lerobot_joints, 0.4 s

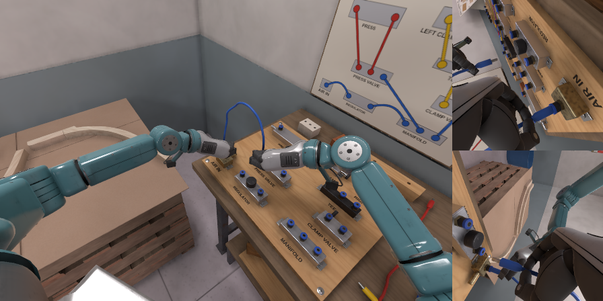R joints 50 5 -45 74 85 -57 -122, 528 118 161, 58 62 -52, -71 70 5, 0, tips 18 37 106, 19 52 107, 6 45 63. L joints 33 48 -41 94 75 -25 -99, 586 241 98, 87 4 -49, -1 100 6, 0, tips 18 -39 105, 19 -52 108, 6 -45 62. Torso joints 347. Base. Head 25 46. Camera 126 33 585, 63 29 -72, 42 -91 0
{"right_j1.pos": 50.5, "right_j2.pos": 4.9, "right_j3.pos": -45.3, "right_j4.pos": 73.7, "right_j5.pos": 85.2, "right_j6.pos": -57.3, "right_j7.pos": -122.1, "right_grip.pos": 0, "right_thumb_x.pos": 17.8, "right_thumb_y.pos": 37.1, "right_thumb_z.pos": 105.8, "right_index_x.pos": 19.1, "right_index_y.pos": 52.0, "right_index_z.pos": 107.5, "right_middle_x.pos": 6.5, "right_middle_y.pos": 44.7, "right_middle_z.pos": 63.1, "left_j1.pos": 32.6, "left_j2.pos": 48.2, "left_j3.pos": -40.9, "left_j4.pos": 94.0, "left_j5.pos": 75.4, "left_j6.pos": -24.9, "left_j7.pos": -98.8, "left_grip.pos": 0, "left_thumb_x.pos": 17.6, "left_thumb_y.pos": -38.6, "left_thumb_z.pos": 104.8, "left_index_x.pos": 19.1, "left_index_y.pos": -51.8, "left_index_z.pos": 107.9, "left_middle_x.pos": 6.4, "left_middle_y.pos": -45.5, "left_middle_z.pos": 62.5, "t1.pos": 347.1, "forward.pos": 0.0, "left.pos": 0.0, "turn_left.pos": 0.0, "pan.pos": 24.6, "tilt.pos": 45.9}

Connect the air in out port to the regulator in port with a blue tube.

{"right_j1.pos": 50.5, "right_j2.pos": 5.0, "right_j3.pos": -45.3, "right_j4.pos": 73.8, "right_j5.pos": 85.2, "right_j6.pos": -57.3, "right_j7.pos": -121.9, "right_grip.pos": 0, "right_thumb_x.pos": 20.7, "right_thumb_y.pos": 59.9, "right_thumb_z.pos": 89.3, "right_index_x.pos": 24.0, "right_index_y.pos": 30.8, "right_index_z.pos": 90.0, "right_middle_x.pos": 6.5, "right_middle_y.pos": 44.2, "right_middle_z.pos": 63.5, "left_j1.pos": 32.7, "left_j2.pos": 48.5, "left_j3.pos": -40.6, "left_j4.pos": 95.1, "left_j5.pos": 73.8, "left_j6.pos": -25.4, "left_j7.pos": -96.8, "left_grip.pos": 0, "left_thumb_x.pos": 20.9, "left_thumb_y.pos": -59.7, "left_thumb_z.pos": 90.6, "left_index_x.pos": 24.3, "left_index_y.pos": -30.3, "left_index_z.pos": 90.1, "left_middle_x.pos": 6.4, "left_middle_y.pos": -45.5, "left_middle_z.pos": 62.4, "t1.pos": 346.5, "forward.pos": 0.0, "left.pos": 0.0, "turn_left.pos": 0.0, "pan.pos": 24.6, "tilt.pos": 45.9}
